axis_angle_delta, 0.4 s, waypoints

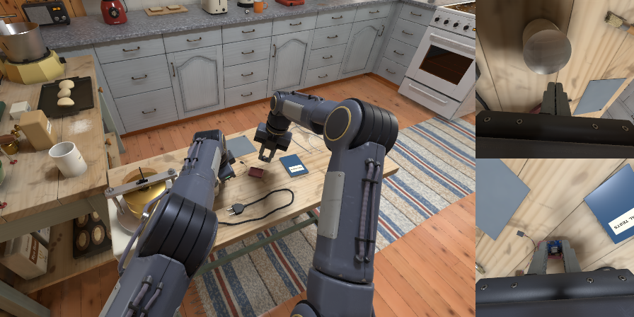R 584 -393 879, 12 14 -98, -66 -73 -19, 22. L 582 -242 864, 29 -29 -91, 96 7 28, 0. Camera 48 -38 1479, 66 -31 -69, -42 -91 0

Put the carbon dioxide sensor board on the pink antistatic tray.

right position: 0.0 0.0 0.1; rotation: 0.56 0.76 0.33 0.1; gripper: 0.0
left position: 0.1 0.2 -2.2; rotation: 0.19 0.84 0.51 5.5; gripper: 0.0
